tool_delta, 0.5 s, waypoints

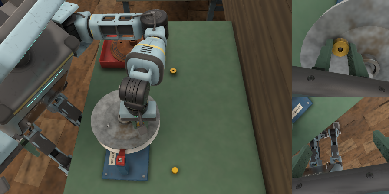R -329 527 144, 0 100 0, -49 0 -87, 110. L -60 734 366, 0 100 0, -100 0 3, 27. Base. Camera 882, -5 84 55, 100 6 0

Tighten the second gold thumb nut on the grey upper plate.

R500500500 L501500500500500629473 B500500500
